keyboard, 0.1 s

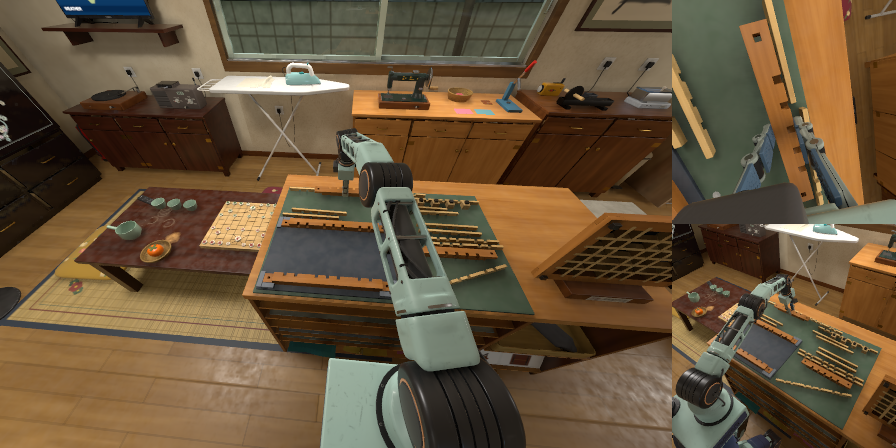R 43 633 786, 2 96 28, 7 -28 96, 32. Base. Head 5 48. Camera 695, 0 74 67, 100 0 0

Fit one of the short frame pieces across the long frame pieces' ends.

> a4 r9 s5 e1 x32
